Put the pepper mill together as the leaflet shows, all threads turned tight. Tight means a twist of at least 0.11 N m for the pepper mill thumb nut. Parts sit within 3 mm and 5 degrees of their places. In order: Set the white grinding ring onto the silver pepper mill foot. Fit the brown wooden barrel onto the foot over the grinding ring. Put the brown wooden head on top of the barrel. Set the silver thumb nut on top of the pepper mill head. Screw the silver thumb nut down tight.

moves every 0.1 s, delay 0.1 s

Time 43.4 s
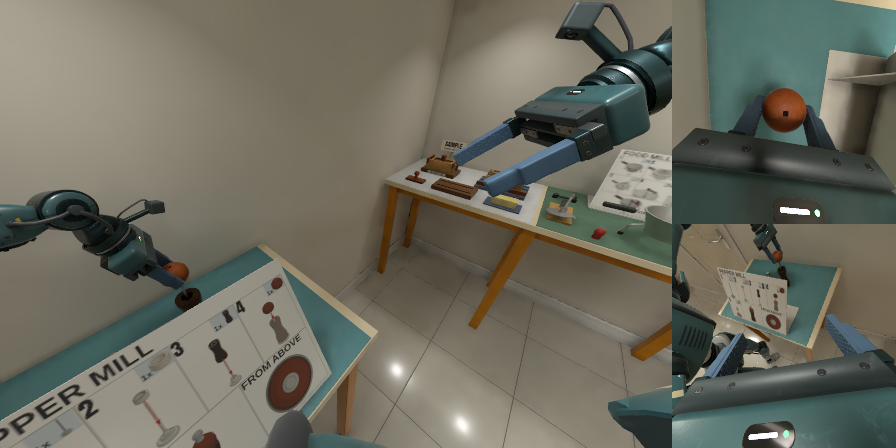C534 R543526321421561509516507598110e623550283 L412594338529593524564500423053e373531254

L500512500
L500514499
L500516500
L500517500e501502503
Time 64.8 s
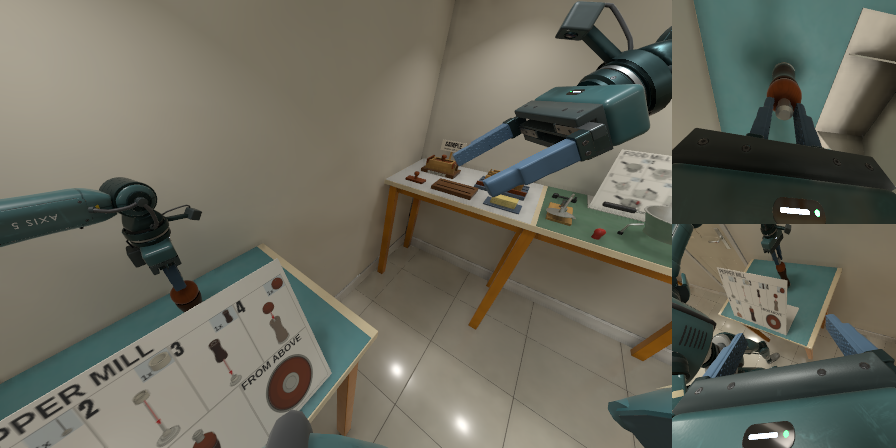C534 R543526321421561509516507598110e623550283 L411598338500600500574500433029e382531270

L500500500500445500500
L499500500500445500500e501495500
L500500500500445501500
L500500500500444501500
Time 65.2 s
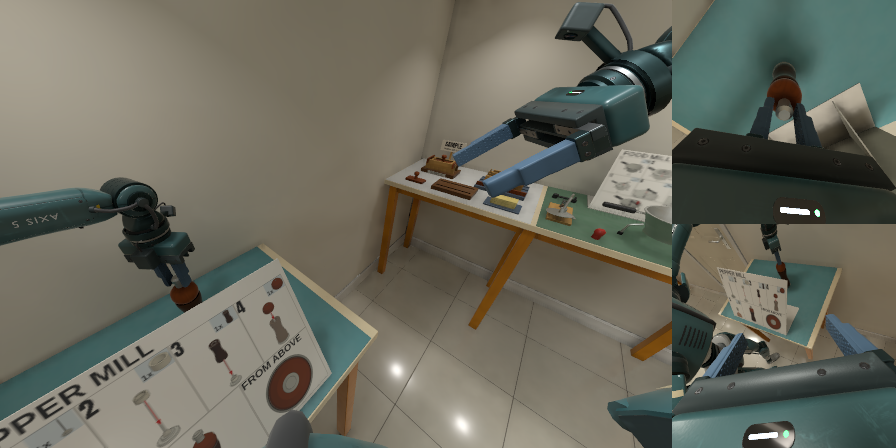C534 R543526321421561509516507598110e623550282 L411598338500600500600500496029e382529270

L500500500500444500500
L500500500500445500500
L500500500500445500500e501494499
L500500500500448500500
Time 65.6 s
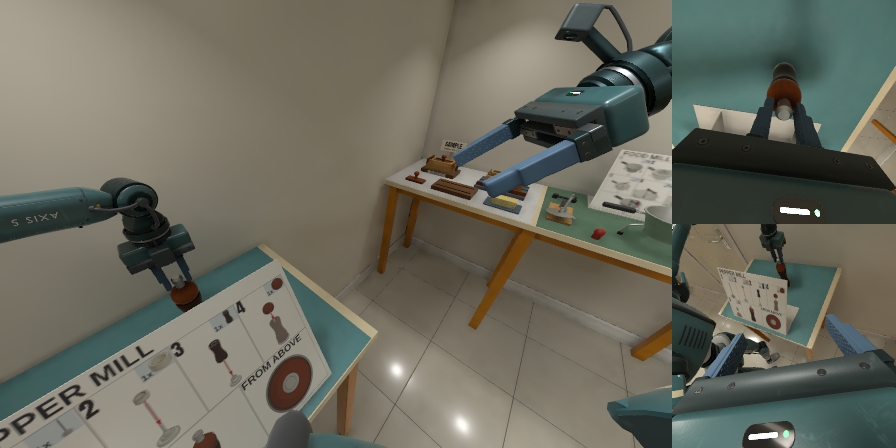C534 R543526321421561509516507598110e623550282 L412598338500600500566500575029e382528270

L500499500500467500500
L500500500500487500500
hold
L500500500500500500471
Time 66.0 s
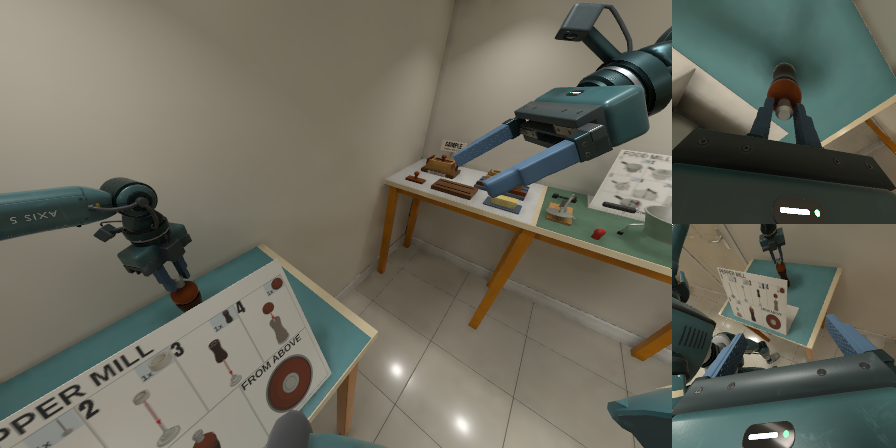C534 R543526321421561509516507598110e623550282 L412598338501600500522500598029e383527270

hold
hold
hold
L500500500500504500500
